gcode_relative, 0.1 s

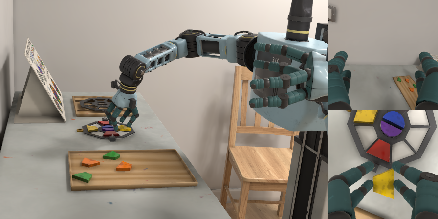R 471 -380 66, 11 -26 -96, -91 -42 1, 28, tips 19 -22 130, 19 22 130, -19 26 131, -19 -26 131. L 371 424 427, 89 -46 -7, -41 -85 34, 112, tips 19 66 131, 19 -66 131, -19 -66 131, -19 66 131. Base. Camera 748 1158 585, -26 -92 -28, -97 25 7

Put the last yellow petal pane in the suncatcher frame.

T1 G91 G1 X-5.8 Y-21.0 Z-2.5 A-0.7 B-0.3 C-3.7 S27.6
